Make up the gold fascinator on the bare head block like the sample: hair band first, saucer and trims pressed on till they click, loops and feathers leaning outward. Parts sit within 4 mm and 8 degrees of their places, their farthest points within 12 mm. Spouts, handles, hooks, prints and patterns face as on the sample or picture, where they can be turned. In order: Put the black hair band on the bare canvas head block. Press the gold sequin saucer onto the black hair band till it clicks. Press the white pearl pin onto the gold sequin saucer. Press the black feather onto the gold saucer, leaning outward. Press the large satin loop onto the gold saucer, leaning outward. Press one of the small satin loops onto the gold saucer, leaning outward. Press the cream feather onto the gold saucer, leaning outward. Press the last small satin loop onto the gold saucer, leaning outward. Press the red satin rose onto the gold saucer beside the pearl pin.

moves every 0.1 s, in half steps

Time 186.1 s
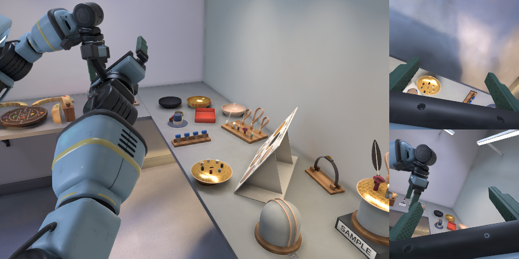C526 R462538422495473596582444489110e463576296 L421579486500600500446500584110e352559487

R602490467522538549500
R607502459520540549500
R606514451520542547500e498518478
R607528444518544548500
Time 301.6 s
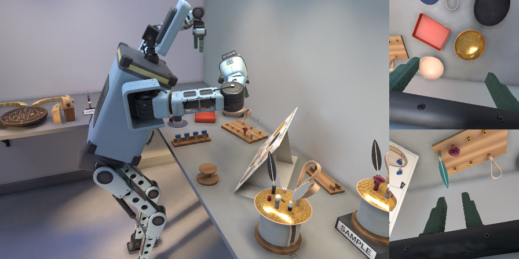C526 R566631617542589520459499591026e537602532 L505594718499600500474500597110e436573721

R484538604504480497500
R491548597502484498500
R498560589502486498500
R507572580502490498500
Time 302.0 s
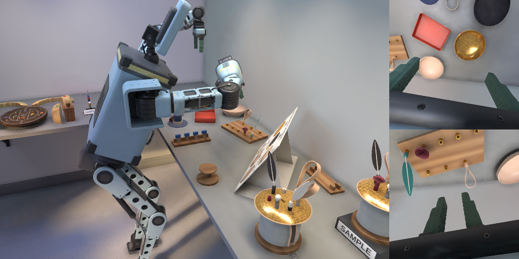C526 R563642638540588526447499585026e535608548 L505594718499600500474500597110e436573721

R513580571e481532556
R521588557502498500500
R528592546
R534594533
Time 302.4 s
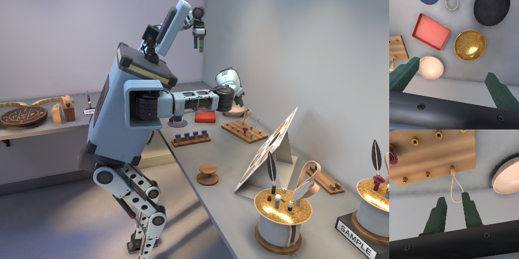C526 R567661651540588527445499584026e530616561 L505594718499600500474500597110e436574721

R534590525
R529570516
R519544507
R510520500
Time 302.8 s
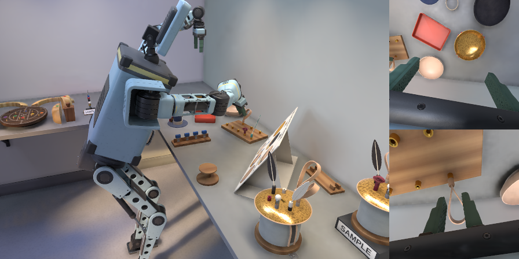C526 R572676655540588527445499584026e526624567 L505594718499600500474500597110e436574721

hold
hold
hold
R502514498
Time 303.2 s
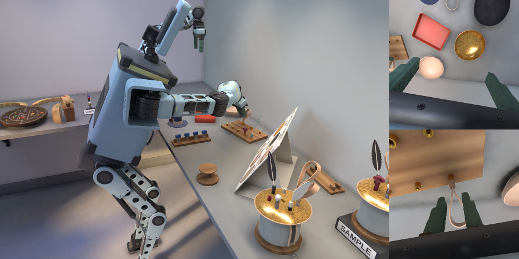C526 R573677655540588527445499584026e525624567 L505594718499600500474500597110e436574721

R504528497
R506534501500502500500
R507532505
R505530503
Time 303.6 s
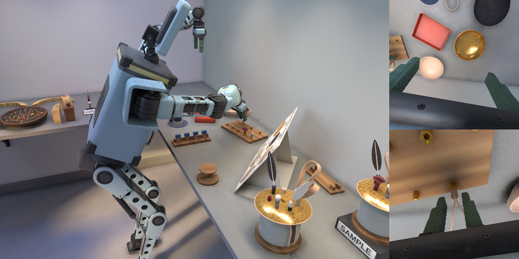C526 R574684655540588527446499584026e524627569 L505594718499600500474500597110e436574721

R503524504
R502516502e495500505
R502508502
R502502500502500500500
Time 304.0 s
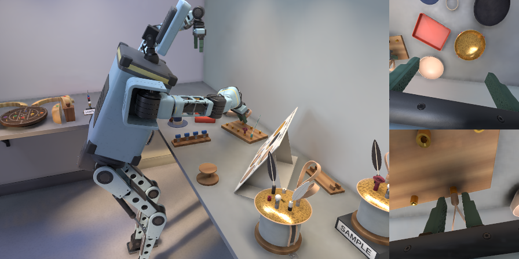C526 R574687655540588527446499584026e522628570 L505594718500600500474500597110e436573721

hold
hold
R502500500500500500474
hold
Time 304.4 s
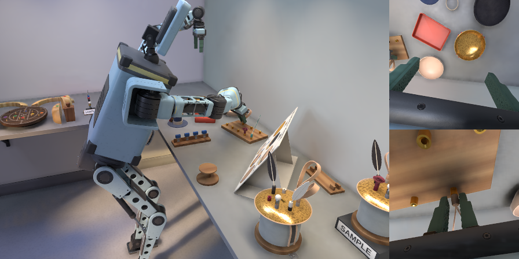C526 R574687656540587528446498584012e523628570 L505594718499600500474500597110e436573721

hold
R500500500
hold
R500492500
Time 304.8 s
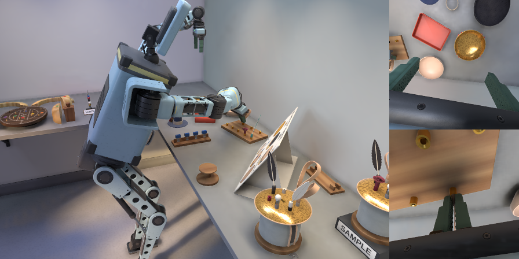C526 R574687655540587527446499584006e523628570 L505594718499600500474500597110e436573721

R500482500
R500472500
R500466500
R500476500
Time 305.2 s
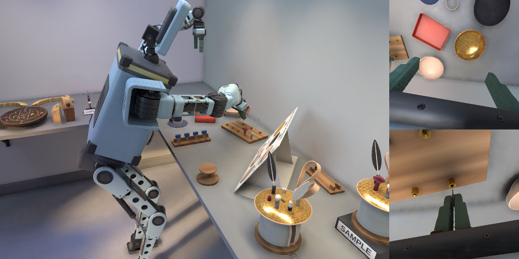C526 R574681655540587528446498584005e524626569 L505594718499600500474500597110e436573721

hold
hold
hold
hold
R495494485
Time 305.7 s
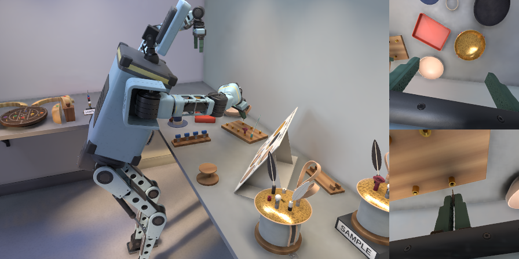C526 R574681655540587528446498584005e524626569 L505594718499600500474500597110e436573721

R493484467
R494474438
R494466414498500500500e543484404
R494462400e539480392
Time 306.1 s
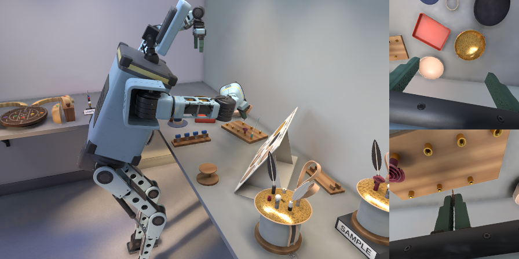C526 R573674641541587527446499584005e532624553 L505594718500600500474500597110e436573721

R496462397498498502500e531482392
R500464397498494502500e523484391
R502462396500492502500e515484390
R502460396500490500500e505484392
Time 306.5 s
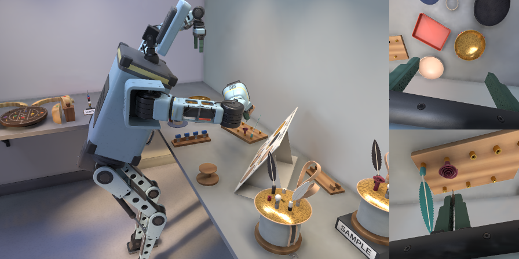C526 R573666619539587529442498582005e537620530 L505594718500600500474500597110e436574721

R502464396498488500500e497482393
R504464398498488500500e491482396
R504466400500488502500e484484397
R506464398500488502500e476486399
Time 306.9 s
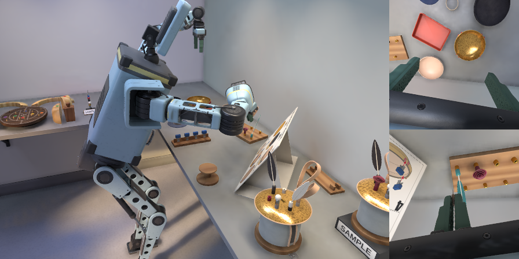C526 R574658597537587533435499576005e535617507 L505594718500600500474500597110e436574721

R506460398500488500500e470482403
R506464398500488500500e465482408
R507462402500488500500
R507460402500486500500
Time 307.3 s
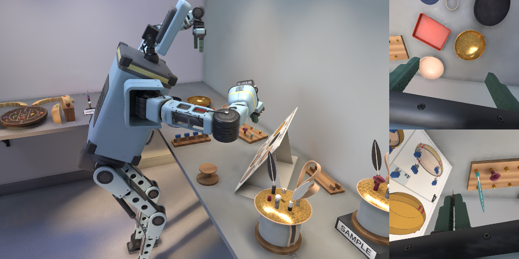C526 R575649575534587536428499570005e528613487 L505594718500600500474500597110e435573721

R508460401500486500500
R510458401500488500500
R510458401498488500500
R510458401500488500500
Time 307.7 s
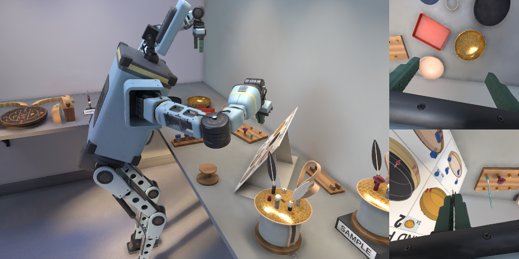C526 R577640553531587539422500562005e518611472 L505594718499600500474500597110e436573721

R511456403500488500500
R511456403500488500500e461482462
R513454405500488500500e464482467
R513454403500488500500
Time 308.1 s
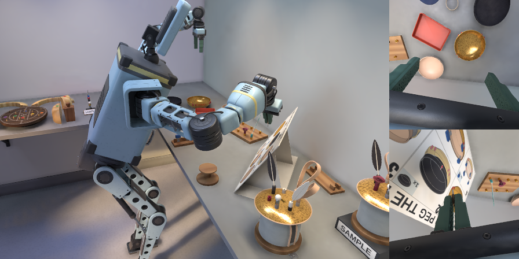C526 R580630531527587542417500555005e509608463 L505594718499600500474500597110e436574721

R513454405500488498500
R515456404500488498500
R515456402498488500500
R512462399498488500500
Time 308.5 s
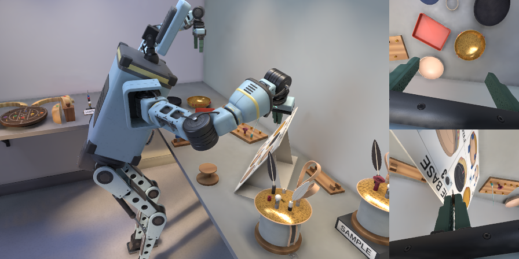C526 R583621510524587544412500547005e505606460 L505594718500600500474500597110e436573721

R508472397500488498500
R505484394500488498500
R503496392500488498500e491490491
R499512393500488500500
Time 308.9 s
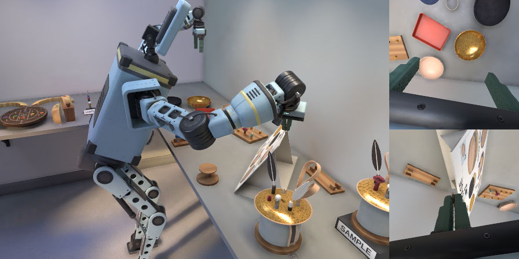C526 R583618487520586546408501539005e503605458 L505594718499600500474500597110e436573721

R495524395500490500500
R490540402498492500500
R487552407498494498500
R484564415
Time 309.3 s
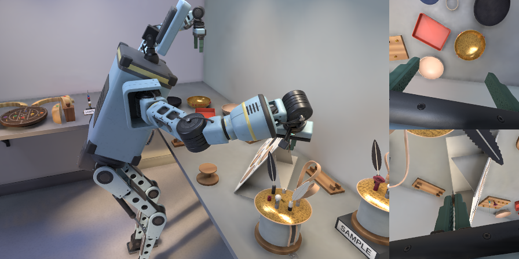C526 R581628465518586547406501534005e501606456 L505594718500600500474500597110e436573721

R483572422500500500500
R482576428
R482574438500500500500
R485558456
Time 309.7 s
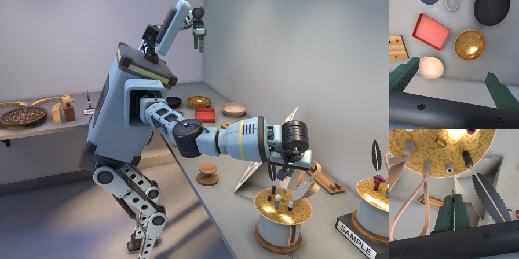C526 R576644451517587547406501534005e497609454 L505594718500600500474500597110e436573721

R492536473
R496518486
hold
hold
hold
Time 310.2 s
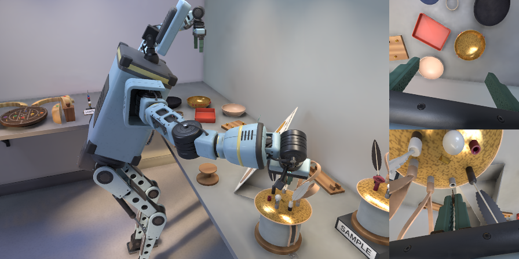C526 R576647448517587547406501534005e496610454 L505594718499600500474500597110e436573721

R500508502
R499516504
R498518502
R500516500
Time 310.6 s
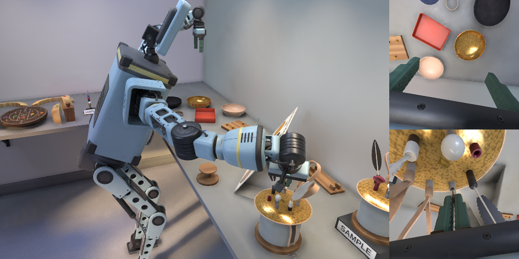C526 R576650449518587547406501534005e495611453 L505594718499600500474500597110e436573721

R500514500
R500516502
R500518502
R500522502
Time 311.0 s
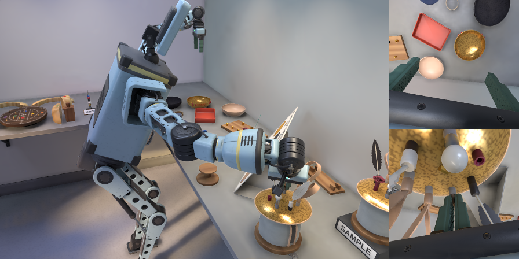C526 R576653449518587547406501534005e495612453 L505594718500600500474500597110e436573721

R498524502
R498530502
R501534504
R501540504
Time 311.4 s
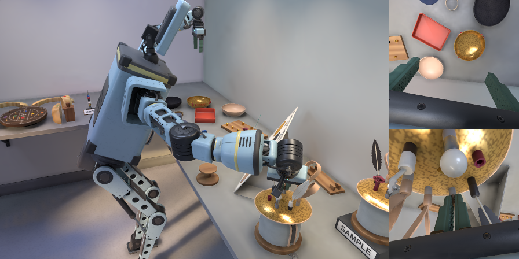C526 R576653449520586548406503534005e494612452 L504594718500600500474500597110e436573721

hold
hold
hold
hold
R498526502
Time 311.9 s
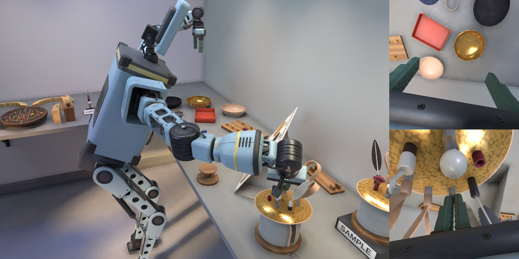C526 R576653449520585548406503534005e494612452 L504594718500600500474500597110e436574721

R498514500
R500506500
R500502500497498505514
R500500500
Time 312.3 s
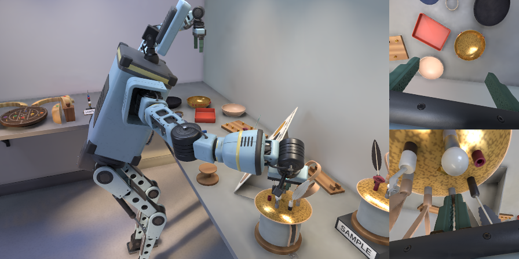C526 R575653449517586547406501533013e495612453 L505594718500600500474500597110e436574721

hold
hold
hold
hold
R499486496
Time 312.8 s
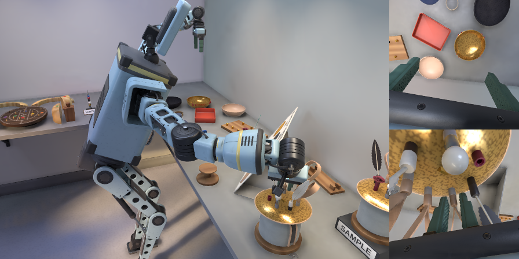C526 R575653449517587547406501533019e495612453 L505594718500600500474500597110e436573721

R499472492
R498458490
R499448492498500500500
R495430497496498501500e513474504
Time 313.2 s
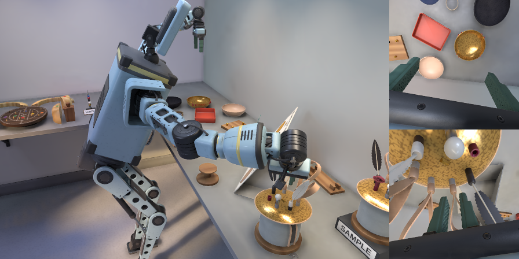C526 R575645447517587546406501533019e497610454 L505594718500600500474500597110e436573721

R493416505494494501500
R489414522494492501500
R487424545492490503500
R483442570490490504500
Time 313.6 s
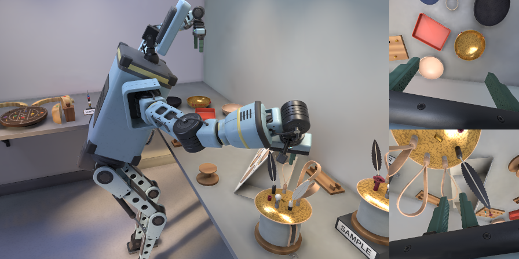C526 R573629451514589544404501529019e498605455 L505594718499600500474500597110e436573721

R480460590490488504500
R480482600492488503500
R481496606492488503500
R481508608492488503500
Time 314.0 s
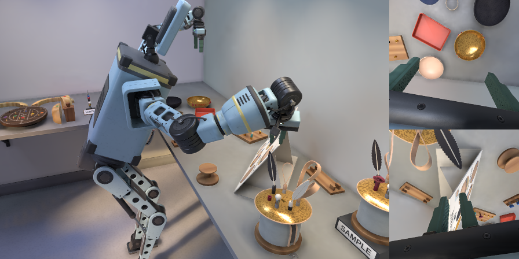C526 R569621473509592538402501520019e496605453 L505594718499600500474500597110e436573721

R483516608492488503500e504500499
R485518608492488501500e511498506
R485516610492488501500e522498513
R487518609492488503500
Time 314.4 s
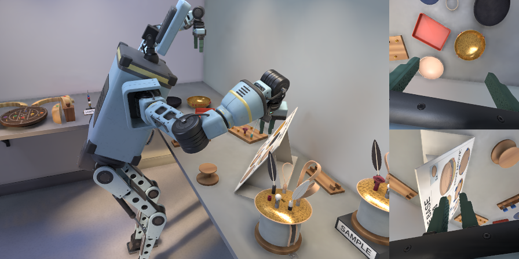C526 R566624497505595532401501511019e498605455 L505594718499600500474500597110e436573721

R489514607492488501533
R491514607492488501500
R493512606492488501500
R495510606492488499500e554494546
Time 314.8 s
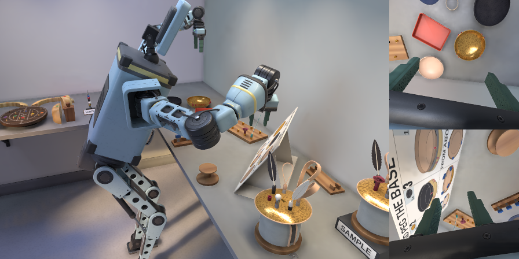C526 R564627520501597526400500502051e508606462 L505594718499600500474500597110e436573721

R497508608492488499500e558486556
R497506608492488499500
R499504608492488499500
R501506605490488500500
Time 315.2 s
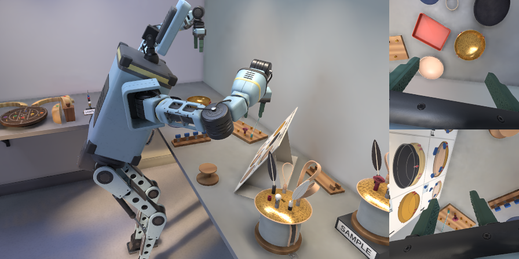C526 R563629544499598519400501493052e521603476 L505594718499600500474500597110e436573721

R505504607490488500500
R505502609491488497500e549482593
R505502609491488497500e542482595
R507504606491490497500e537484601
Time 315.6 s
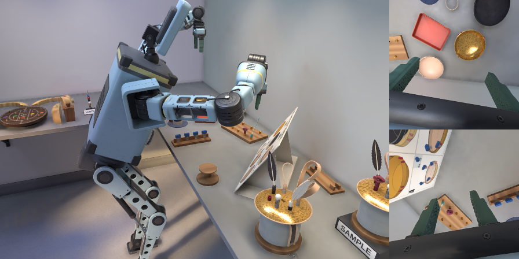C526 R564629567499599512401501484052e532600496 L505594718499600500474500597110e436573721

R509510606491490497500e529486603
R511518604493488497500
R513528603493488497500
R512544597491488497500
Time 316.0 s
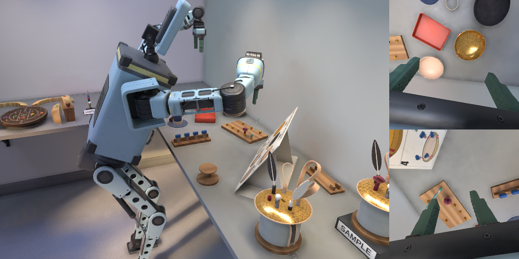C526 R566633590499600506403501475052e537599519 L505594718499600500474500597110e435573721

R513554593491490497500
R513566583495492497500
R512578575498494498500
R512588563498496498500e492534564
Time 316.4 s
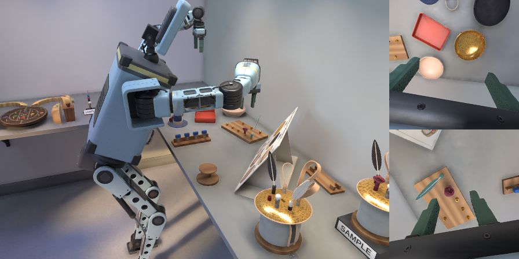C526 R568647609500600501405500469052e536604539 L505594718499600500474500597110e435573721

R513594553e490538554
R513596541e491546546
R511592533502500500500e487546534
R509574521
